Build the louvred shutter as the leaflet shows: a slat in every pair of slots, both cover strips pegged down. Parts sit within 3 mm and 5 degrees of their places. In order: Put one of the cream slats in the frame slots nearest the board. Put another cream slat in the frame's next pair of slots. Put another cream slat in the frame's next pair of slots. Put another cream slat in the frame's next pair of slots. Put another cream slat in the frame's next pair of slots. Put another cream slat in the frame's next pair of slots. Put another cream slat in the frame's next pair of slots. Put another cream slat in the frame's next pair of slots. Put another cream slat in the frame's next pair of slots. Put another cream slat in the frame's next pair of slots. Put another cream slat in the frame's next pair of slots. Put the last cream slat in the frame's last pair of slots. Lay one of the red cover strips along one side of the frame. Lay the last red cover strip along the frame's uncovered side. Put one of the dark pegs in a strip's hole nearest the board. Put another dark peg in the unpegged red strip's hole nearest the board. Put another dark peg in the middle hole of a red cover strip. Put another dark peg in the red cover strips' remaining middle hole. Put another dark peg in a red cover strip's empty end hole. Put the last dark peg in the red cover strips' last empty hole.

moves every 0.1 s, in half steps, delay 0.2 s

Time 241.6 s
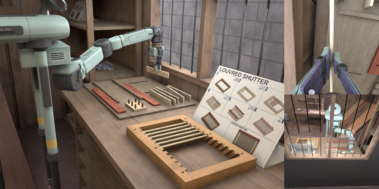C519 R530606688504600503419505442006e449567649

hold
hold
R498502502
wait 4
B500497500
B500492500
B500485500
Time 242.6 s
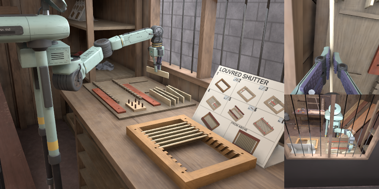C519 R530607688504600503419505442006e449567649

B500479500
B501474500
B501469500
B501466500
B500461500
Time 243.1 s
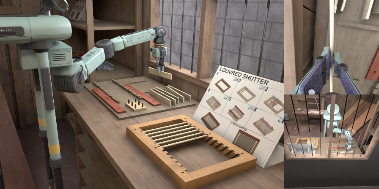C519 R536607678504600503419505442006e454567639

B500459500
B501457500
B501457500
B501457500
B501457500
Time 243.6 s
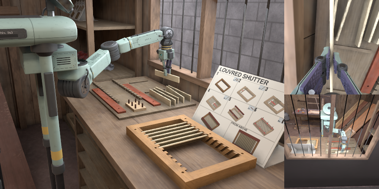C519 R546607660504600503419505442006e464567620

B501459500
R500500500 B500462500
B500465500
B501469500
B501473500
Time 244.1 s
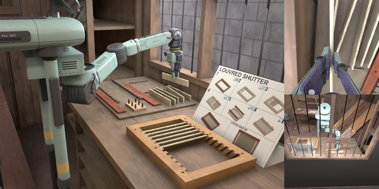C519 R555607641504600503419505442006e474567602

B500479500
B500485500
B500491500
hold
hold
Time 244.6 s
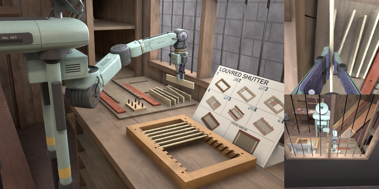C519 R560606632504600503419505442006e479567593

hold
hold
hold
R495500485502496500500
R491500467502492498500
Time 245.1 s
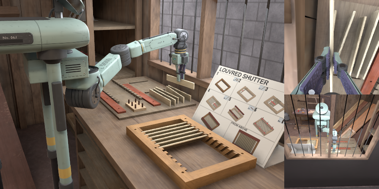C519 R560607632504600503419505442006e479567593

R483500442503488495500
R478500421505484493500
R470500396506478492500e423482513
R466500378506472492500e428474506
R464502367506470492500e440472499
